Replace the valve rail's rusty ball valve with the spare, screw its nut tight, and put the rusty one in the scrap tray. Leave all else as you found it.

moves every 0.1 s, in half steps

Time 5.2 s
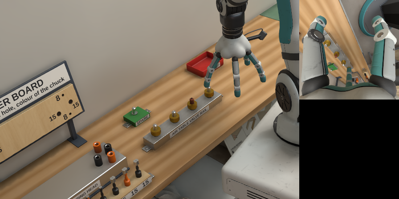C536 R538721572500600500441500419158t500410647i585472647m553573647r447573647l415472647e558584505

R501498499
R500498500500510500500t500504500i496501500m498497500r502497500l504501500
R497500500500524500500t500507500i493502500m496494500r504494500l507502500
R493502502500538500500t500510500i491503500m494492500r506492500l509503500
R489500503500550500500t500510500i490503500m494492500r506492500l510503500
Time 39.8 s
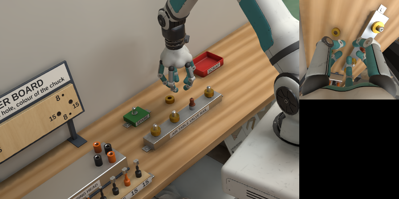C536 R497737591500600501522501402042t500471646i527491646m517523646r483523647l473491646e535604527

R550500437499502499500
R531508464
R516512482
hold
hold
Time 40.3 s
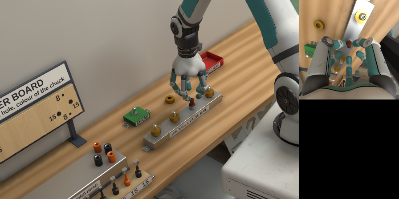C536 R504739581500600500521500402042t500471646i527491646m517523646r483523647l473491646e538600523

R501498499
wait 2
R501504499t500502500i497501500m498498500r502498500l502501500
R501510499t500504500i496502500m497496500r503496500l504501500
R501516499t500504500i496502500l504501500
R500520500t500504500i495502500m497496500r503496500l504501500
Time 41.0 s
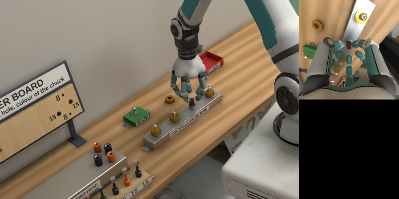C536 R504741581500600500521500402036t500474646i524492647m515521647r485521647l475492646e537601524

R500522500t500504500i495501500m497496500r503496500l504501500
R503520500t500504500i495501500m497496500r503496500l504501500
R503516500t500504500i495501500m497496500r503496500l505502500
R501512499t500504500i495502500m497496500r503496500l505502500
R501508499t500504500i495502500m497496500r503496500l505502500
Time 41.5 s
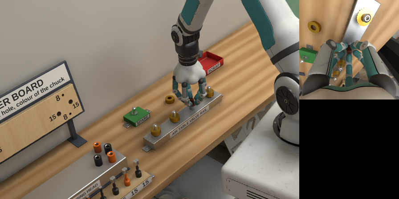C536 R504747582500600500521500402022t500480646i517494647m511515647r489515647l481494647e536604527

R501504499t500504500i495502500m497496500r503496500l505502500
Rt500504500i495502500m497495500r503495500l505502500
R501500499t500504501i494502500m497495500r503495500l505502500
Rt500504500i499500499m497495499r502497499l505501499
R501498499t500505500m499499499r501500499l501500499
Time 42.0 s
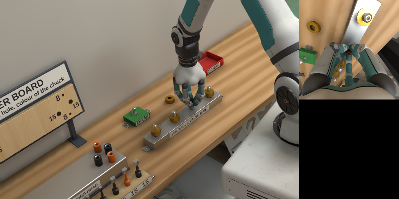C536 R504748582500600500521500402011t500486647i513496648m508511648r492511648l487496647e535605527

R501488499500504500500t500503498i493502497m497496497r504495497l505501497
R501476499500506500500t500506496i487505494m493491494r508490494l510504494
R503456500500508500500t500510494i482506491m490486490r511485490l516505491
R503442506500510500500t500511493i482506489m489485489r511485489l516506490
R506442522500512500500t500510494m490486490
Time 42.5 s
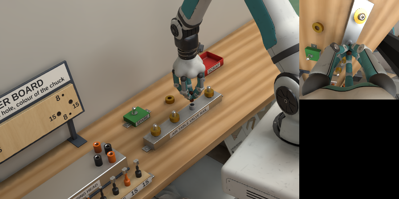C536 R504739582500600500515500401009t500487646i511496648m507510647r492510647l488496647e538600523

R510454542500512500500i483506489
R519474570500512500500
R524490594500512500500
R528498608500512500500
R528498614500512500500
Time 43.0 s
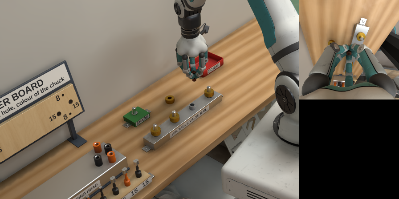C536 R509733603500600500503500400009t500487646i511496647m507510647r492510647l488496647e541605531

R529498615500512500500
R529498615501512501500
R529498615501510501500
R528500611503506500500
R523504595
